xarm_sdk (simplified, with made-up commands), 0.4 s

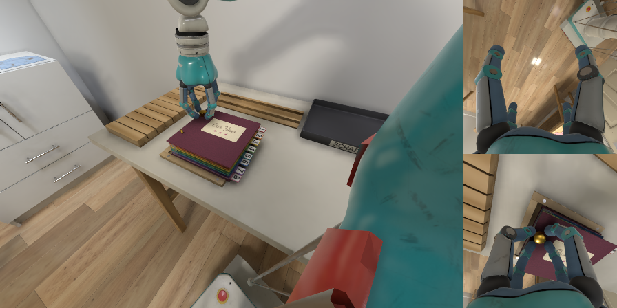R 429 -252 43, 1 0 -100, -100 6 -1, 25, tips 0 -19 123, 19 0 124, 0 19 123, -19 0 123. L 344 467 346, 0 1 -100, 0 -100 -1, 126, tips 0 73 123, 73 0 123, 0 -73 123, -73 0 123. Base. Head -45 46. Camera 133 -57 248, 49 -49 -72, -71 -71 0
right.set_servo_cartesian([429.4, -252.2, 43.2, -179.5, 0.0, -93.6])
right.set_gripper_position(166)
right.move_thumb(0.0, -18.7, 122.8)
right.move_index(19.3, 0.0, 123.7)
right.move_middle(0.0, 19.3, 123.4)
right.move_ring(-18.8, 0.0, 122.7)
left.set_servo_cartesian([343.5, 466.9, 346.5, -179.6, 0.1, 0.1])
left.set_gripper_position(850)
left.move_thumb(0.0, 72.7, 123.1)
left.move_index(72.8, 0.0, 123.1)
left.move_middle(0.0, -72.8, 123.1)
left.move_ring(-72.8, 0.0, 123.1)
base.move(0.0, 0.0, 0.0)
head.move(-45.0, 45.9)

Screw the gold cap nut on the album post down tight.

right.set_servo_cartesian([429.3, -251.7, 43.5, -179.5, -0.2, -63.4])
right.set_gripper_position(171)
right.move_thumb(0.0, -18.8, 122.8)
right.move_index(19.0, 0.0, 123.8)
right.move_middle(0.0, 20.2, 123.8)
right.move_ring(-18.9, 0.0, 122.7)
left.set_servo_cartesian([343.5, 466.8, 346.6, -179.6, 0.1, 0.1])
base.move(0.2, 0.0, 0.0)
head.move(-44.9, 45.9)
